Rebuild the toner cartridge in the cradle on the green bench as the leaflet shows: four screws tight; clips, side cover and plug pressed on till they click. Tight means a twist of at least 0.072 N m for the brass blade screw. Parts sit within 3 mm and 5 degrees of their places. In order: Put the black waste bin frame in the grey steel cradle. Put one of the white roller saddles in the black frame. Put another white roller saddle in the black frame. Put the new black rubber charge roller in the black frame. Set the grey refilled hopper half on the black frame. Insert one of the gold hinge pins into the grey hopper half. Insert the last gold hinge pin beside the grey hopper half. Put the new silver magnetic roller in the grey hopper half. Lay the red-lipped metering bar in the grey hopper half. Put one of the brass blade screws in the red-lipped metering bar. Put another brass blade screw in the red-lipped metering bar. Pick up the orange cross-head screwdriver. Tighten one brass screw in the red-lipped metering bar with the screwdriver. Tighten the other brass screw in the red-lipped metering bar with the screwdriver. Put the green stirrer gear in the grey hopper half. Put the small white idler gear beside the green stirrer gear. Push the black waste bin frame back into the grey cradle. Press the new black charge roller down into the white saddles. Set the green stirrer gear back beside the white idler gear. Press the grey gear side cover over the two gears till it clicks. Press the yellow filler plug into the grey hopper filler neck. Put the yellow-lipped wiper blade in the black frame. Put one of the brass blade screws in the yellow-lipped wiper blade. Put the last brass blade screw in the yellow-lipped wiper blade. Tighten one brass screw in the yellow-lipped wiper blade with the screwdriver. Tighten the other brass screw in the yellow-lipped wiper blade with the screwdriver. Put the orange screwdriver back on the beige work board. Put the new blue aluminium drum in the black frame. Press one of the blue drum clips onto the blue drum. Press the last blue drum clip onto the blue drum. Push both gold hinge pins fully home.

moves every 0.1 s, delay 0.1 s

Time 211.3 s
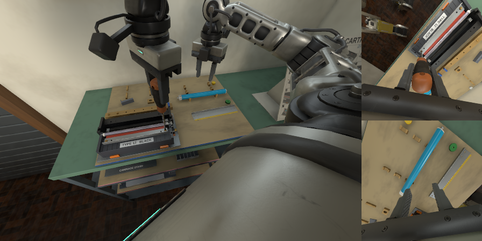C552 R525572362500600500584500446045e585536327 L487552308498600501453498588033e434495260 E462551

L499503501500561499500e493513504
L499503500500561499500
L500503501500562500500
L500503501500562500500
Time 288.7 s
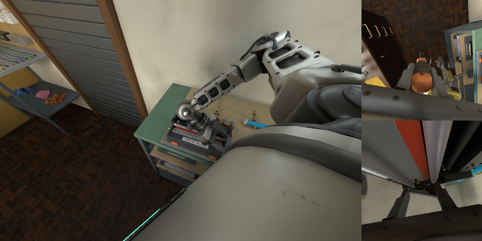C552 R546607303576556467539502592054e563537337 L406536250500600500579500561033e384508186 E462551

R501499500
R502500501502499500500
R502501503503498500500
R502503503
R502504503
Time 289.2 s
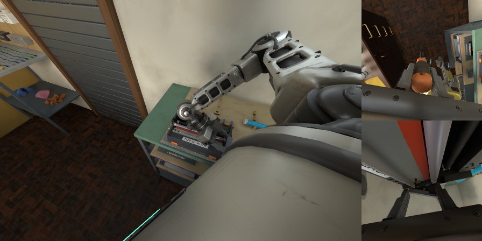C552 R546607303576557468538502592054e563537337 L406536250500600500579500561033e384508187 E462551

R502505503
R502505503
R502505503502499500500
hold
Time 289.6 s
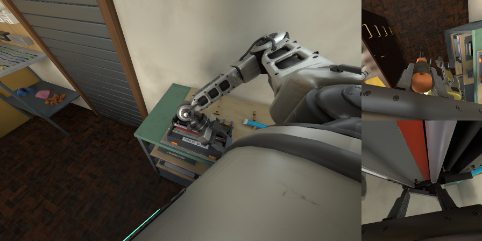C552 R547608303576556467538502592054e563537337 L406537250500600500579500561033e385508187 E462551

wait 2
R502507504
hold
R502508504
hold
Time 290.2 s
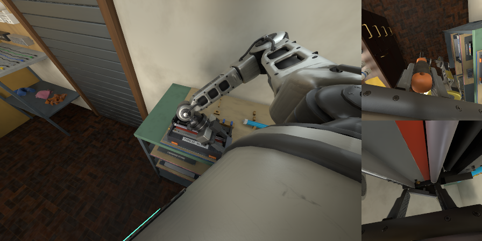C552 R547608303576555467538502592054e563537337 L406537250500600500579500561033e385508187 E462551

hold
R502504503
R501501502502499500500
R501498501500499500500
R501496500
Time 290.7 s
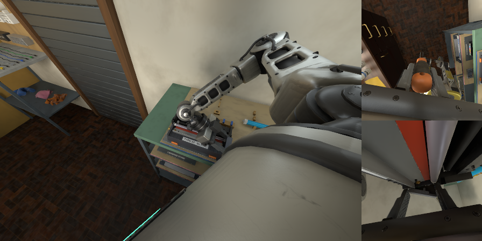C552 R546608303576556467538502592054e563537337 L406536250500600500579500561033e384508187 E462551

R500496500500499499500
hold
R501499500
hold
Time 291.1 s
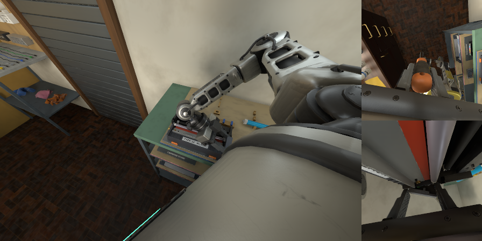C552 R546607303576556467538502592054e563537337 L406536250500600500579500561033e384508186 E462551

hold
R502500502501500500500
R502501503503499500500
R502503503503499500500
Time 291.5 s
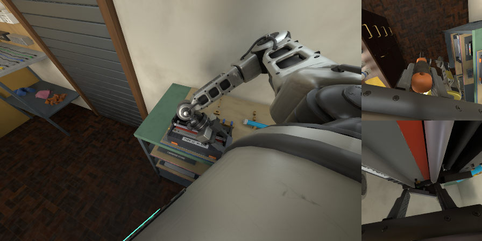C552 R546607303576557467538502592054e563537337 L406536250500600500579500561033e384508187 E462551

R502504503
R502505503
R502505504
hold
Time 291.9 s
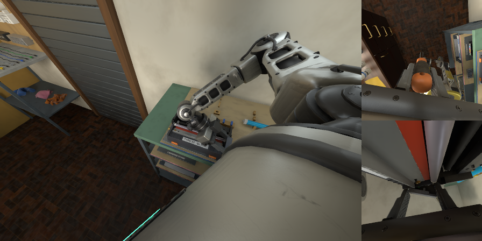C552 R547608303576556467538502592054e563537337 L406537250500600500579500561033e385508187 E462551

hold
hold
R502505504
R502507504
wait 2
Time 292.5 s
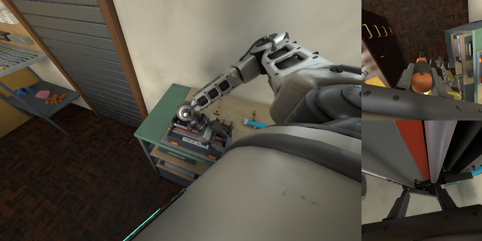C552 R547608303576556467538502592054e563537337 L406537250500600500579500561033e385508187 E462551

R502504503502499500500
R501501502
R501498501501499500500
R501496500
R501496500500500499500
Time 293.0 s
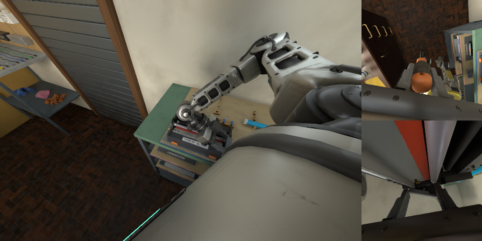C552 R546608303576556467538502592054e563537336 L406536250500600500579500561033e384508186 E462551

hold
hold
R501499500500499499500
R501499501501499500500
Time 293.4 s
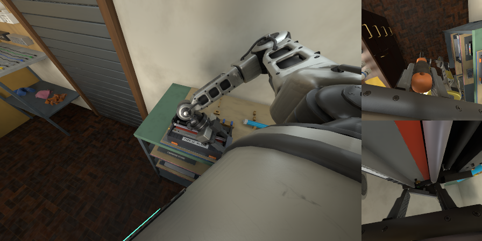C552 R546607303576556467539502592054e563537336 L406536250500600500579500561033e384508186 E462551

R502500503502499500500
R502502503
R502504503
R502505503502498499500
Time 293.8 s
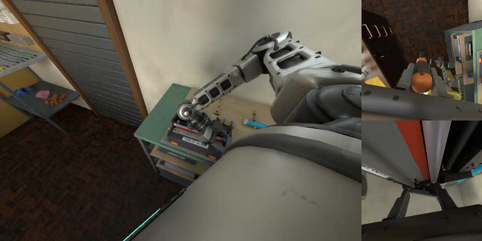C552 R547608303575557467539502592054e564537337 L406536250500600500579500561033e384508187 E462551

R502505503
hold
hold
hold
R502506503
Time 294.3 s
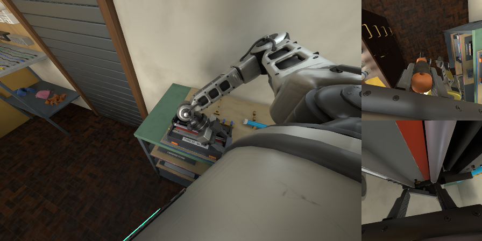C552 R547608303576556467538502592054e563537337 L406537250500600500579500561033e385508187 E462551

R502507503
hold
hold
R502504502502499500500
R501501502
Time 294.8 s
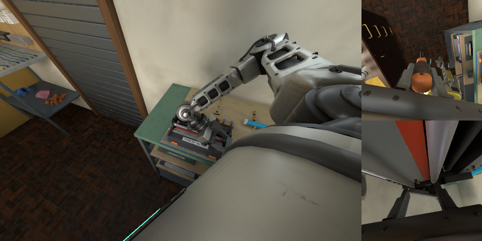C552 R547608303576555467538502592054e563538337 L406537250500600500579500561033e385508187 E462551

R501498501501499500500
R501496500500499499500
R501495500
R501497500
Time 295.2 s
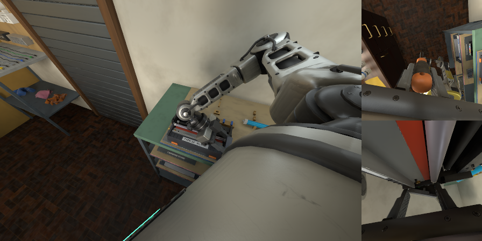C552 R546607303576556467538502592054e563537336 L406536250500600500579500561033e384508186 E462551

hold
hold
R501496500
R501493500
R502490499e501492501
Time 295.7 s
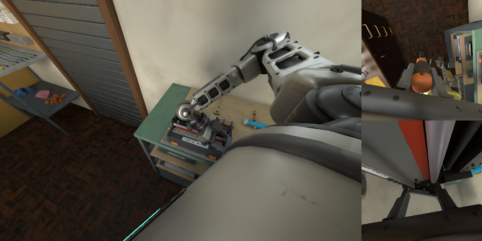C552 R546606303576556467538502592054e563537336 L406536250500600500579500561033e384508186 E462551

R503487498500500499500
R506482498501501499500
R507478498503503500500
R513474498508507499500
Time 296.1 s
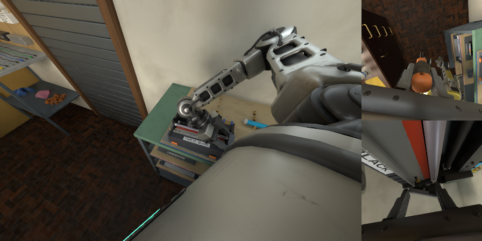C552 R548600302576556467539501592054e568532335 L406536250500600500579500561033e384508186 E462551

R519473498513511498500
R517479498516515498500
R511487499518519497500
R505495499518520497460
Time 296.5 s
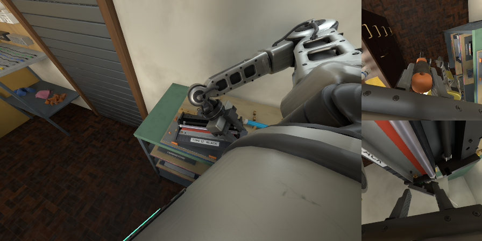C552 R554590302571561465555483582045e583529328 L406536250500600500579500561033e384508187 E462551

R502500500513516498460
R501501500506508499460
R500500500501502499488
R500500500
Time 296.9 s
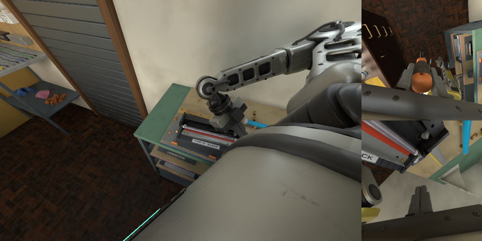C552 R555590301566565462569469566000e587529325 L406536250500600500579500561033e384508186 E462551

R500500500500500500500
hold
hold
hold
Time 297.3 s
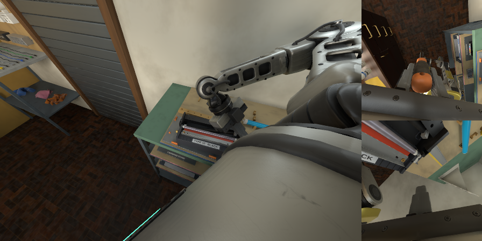C552 R555590301566565462568469566000e587529325 L406536250500600500579500561033e384508186 E462551

hold
hold
hold
hold
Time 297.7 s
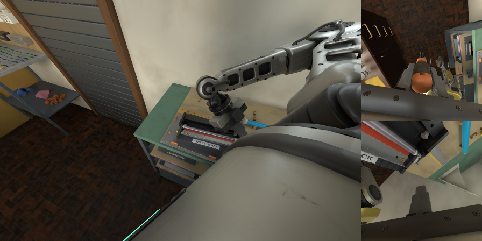C552 R555590301566565462568469566000e587529325 L406536250500600500579500561033e384508186 E462551

hold
hold
hold
R502494499500500500540
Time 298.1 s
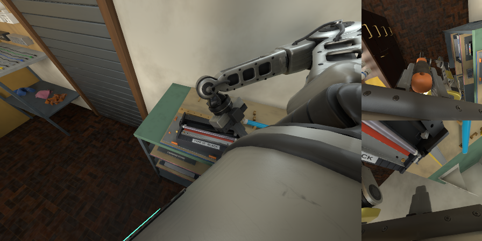C552 R555590301566565462568469566000e587529325 L406536250500600500579500561033e384508186 E462551

R505488498500500500540
R506485498500500500540
R505487498500500500540e508495494 Le500500500
R503492498500500500534e505494496
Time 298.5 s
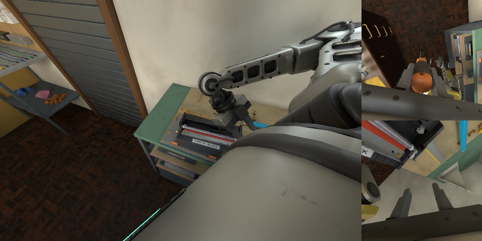C552 R557585301566565462568469566060e591528322 L406536250500600500579500561033e384508187 E462551

hold
hold
hold
B500500497
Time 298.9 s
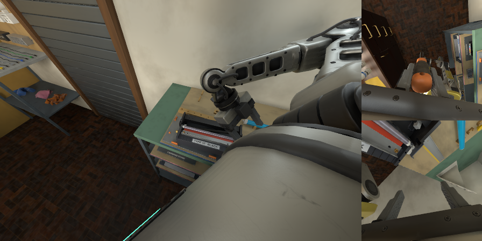C552 R558583300566565462568469566080e591527322 L406536250500600500579500561033e384508186 E462551

B500500488
B500500474
B500500460
L501500501 B500500448
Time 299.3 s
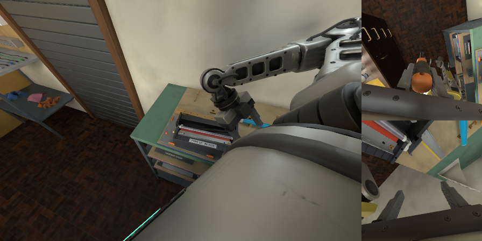C552 R558583300566565462568469566080e591527322 L406536250500600500579500561033e384508187 E462551

R501500500 B500500439
B500500432
L500499501 B500500426
B500500424
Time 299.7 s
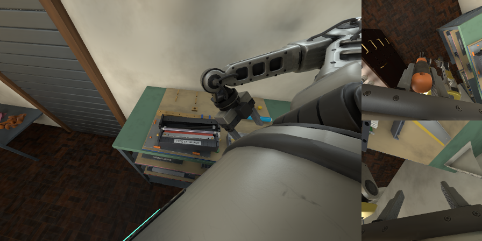C552 R558583300566565462568469566080e591527322 L406536250500600500579500561033e384507187 E462551

R500500500500501500500 B500500424
B500500428
B500500433
B500500442
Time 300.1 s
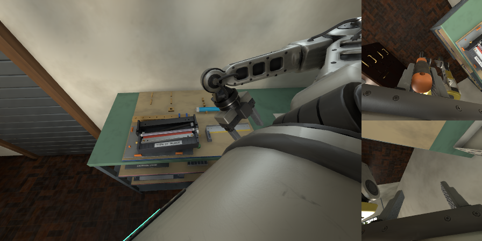C552 R558583300565565462569469566080e591528322 L406536250500600499579500561033e384507187 E462551

L500500499 B500500452
B500500464
R499500500 B500500477
R499500500500499500500 B500500490
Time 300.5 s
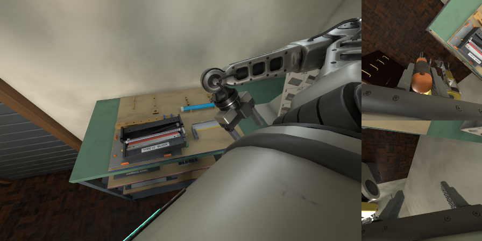C552 R558584300565565462569469566080e591527322 L406536250500600499579500561033e384507187 E462551

L499500499
hold
hold
hold
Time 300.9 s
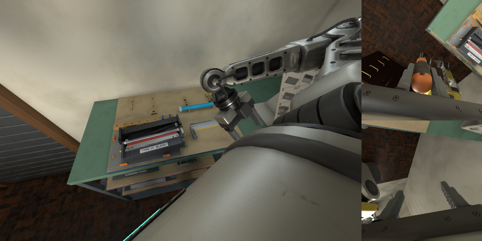C552 R558583300566565462568469566080e591527322 L406536250500600500579500561033e384508187 E462551

R490502505503502503460
R477503511507503507460
R461505518512506511460
R448507524515508514483
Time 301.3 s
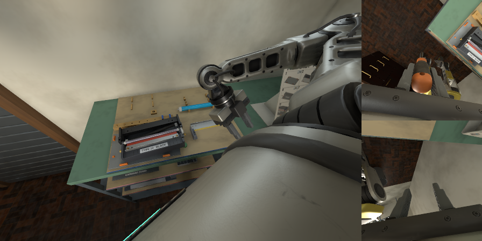C552 R548585305557575466574470560038e587525325 L406536250500600500579500561033e384508187 E462551

R440508528517510517500
R437508529518511519500e475488513
R435507530518512521500e476488511
R435506531517512521500e477491510
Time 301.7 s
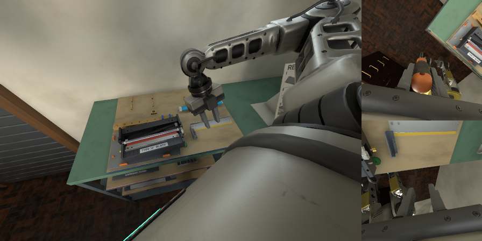C552 R522587317531593481589479540030e575520332 L406536250500600500579500561033e384507187 E462551

R438506530515511520500e478494509
R444506527514510518500
R457504521510508515500
R472502514507506511500
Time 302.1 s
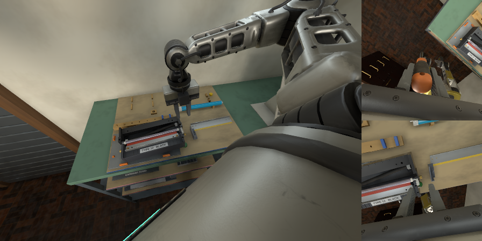C552 R499590328505600497597496524030e567519335 L406536250500600500579500561033e384508187 E462551

R486501507
hold
hold
hold
R497502500500506500503
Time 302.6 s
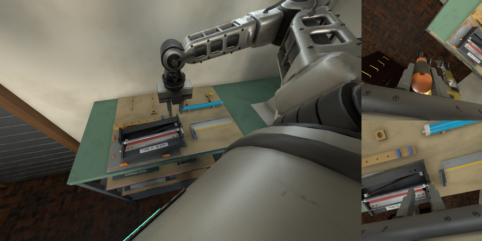C552 R495590329500600500598500522030e565519336 L406536250500600500579500561033e384508187 E462551

R491504500501513500500
R484506500501521500500
R479508500501528501500
R475510500501534501500e474500506
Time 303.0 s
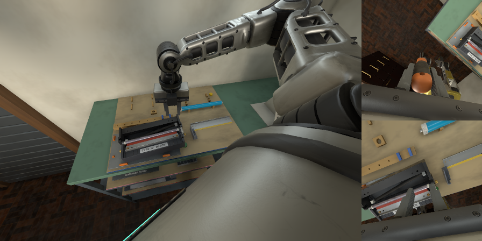C552 R490592329500600501600500499033e559519337 L406536250500600500579500561033e384508187 E462551

R473511500502537501500e469499505
R472512500502538501500e469501504
R472512500502538501500e471504503
R472511500502538502500e469504501
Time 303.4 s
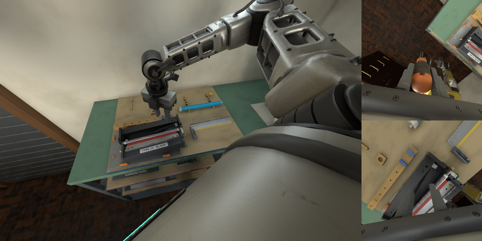C552 R479597329500600503585502447033e545520339 L406536250500600500579500561033e384508187 E462551

R473511500502538502500
R475510500502535502500
R478509500501531502500
R484507500501523502500
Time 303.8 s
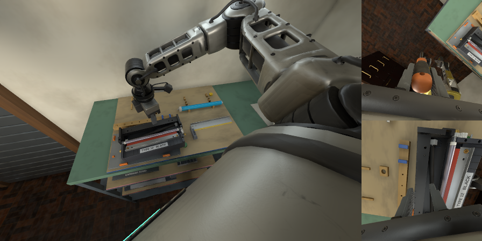C552 R468601329500600506546505411033e533523339 L406536250500600500579500561033e384508187 E462551

R489504500501515502500
hold
R498500500500502500500
hold
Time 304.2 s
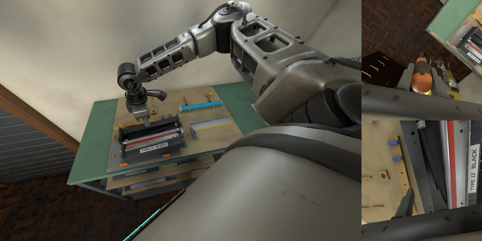C552 R464603329500600507528506404033e531524338 L406536250500600500579500561033e384508187 E462551

R500500500
R501501500
R500506500
R500511499
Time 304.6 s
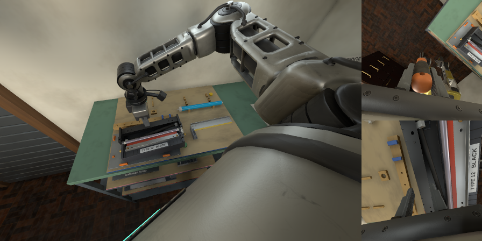C552 R464603329500600506528506404033e530524338 L406536250500600500579500561033e384508187 E462551

R500513499
R500511499
R500507500
hold
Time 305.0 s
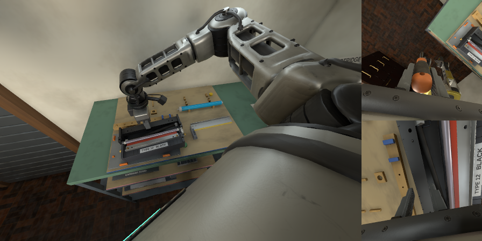C552 R464608329500600506528506404033e529526338 L406536250500600500579500561033e384508187 E462551

hold
hold
R500501499
R500503500
R500505500
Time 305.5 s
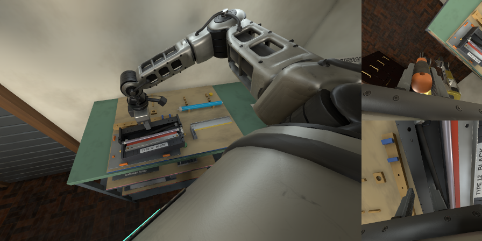C552 R464609329500600506528506404033e529527338 L406536250500600500579500561033e384508187 E462551

R500506500
R500506500
R500506501
R500505501
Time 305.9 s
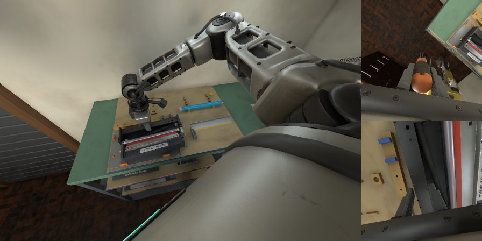C552 R464612329500600506528506404033e529528338 L406536250500600500579500561033e384508187 E462551

R500505501
R500505500
hold
hold
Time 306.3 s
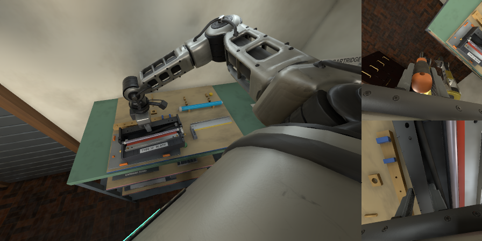C552 R464614329500600506528506404033e528529338 L406536250500600500579500561033e384508187 E462551

hold
hold
R500500500500500500467
hold
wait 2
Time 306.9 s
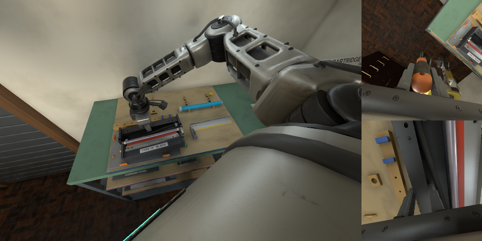C552 R464614329500600506528506404027e528529338 L406536250500600500579500561033e384508187 E462551

hold
hold
R500499501
R500498501499500500500
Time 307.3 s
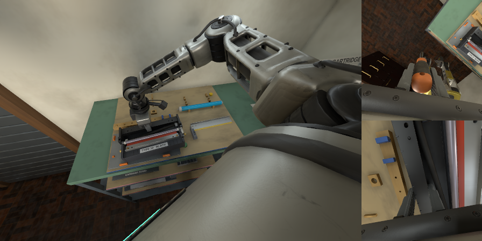C552 R464614329500600506528506404028e528529338 L406536250500600500579500561033e384508187 E462551

R500498501498500500500
R500497500497500500500
hold
R499496500497500500500
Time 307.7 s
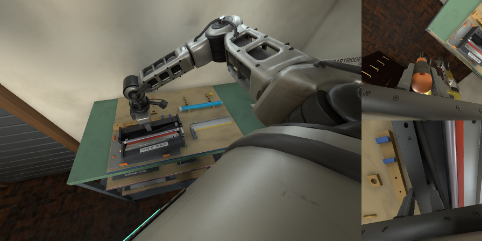C552 R464613329500600504528504404028e529529338 L406536250500600500579500561033e384508186 E462551

hold
R500497500497500500500
R500497500497500500500
R500497500497500500500
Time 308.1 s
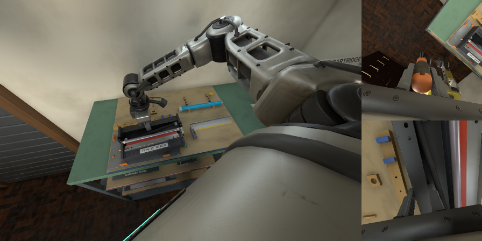C552 R464613330500600501528501404028e530530338 L406536250500600500579500561033e384508186 E462551

R500497500
hold
hold
R500496500
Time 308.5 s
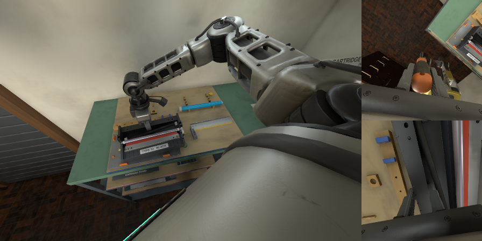C552 R464612330500600499528499404028e530530338 L406536250500600500579500561033e384508186 E462551

R499496499
R497496498498500500500
R496497497
R494497496498501499500
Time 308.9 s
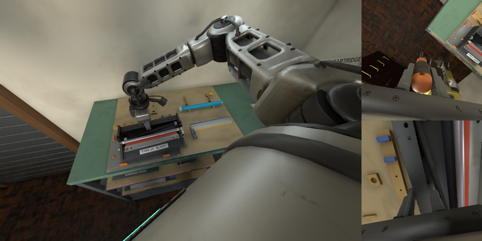C552 R463611329500600499528499404028e529530338 L406536250500600500579500561033e384508186 E462551

R493498495499502499500
R493498495
R494498496498501499500
R493498496498502499500
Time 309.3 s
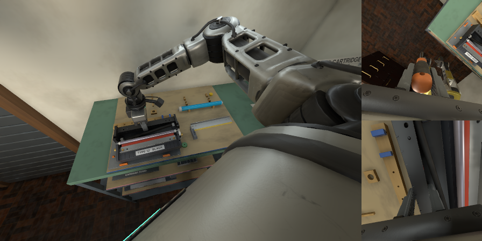C552 R460611328500600499526499403028e526530338 L406536250500600500579500561033e384508186 E462551

R493498496
R493498496499501500500
R493498496499501500500
R494498497499502500500
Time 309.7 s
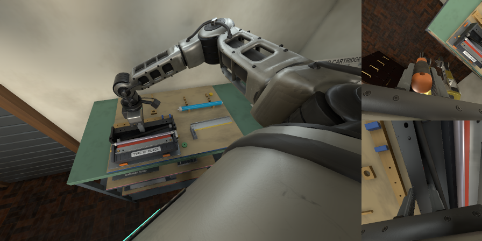C552 R457611326500600499524499403028e523530337 L406536250500600500579500561033e384508186 E462551

R496498497
hold
hold
hold
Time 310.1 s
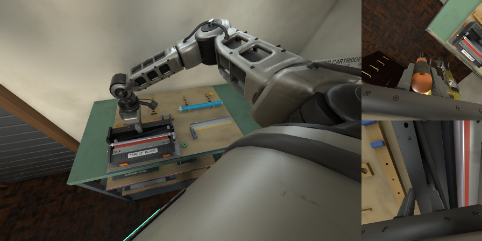C552 R455612326500600499522499403028e522531337 L406536250500600500579500561033e384508186 E462551

hold
hold
R500497499
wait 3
R500499499
R500501499
R500504499
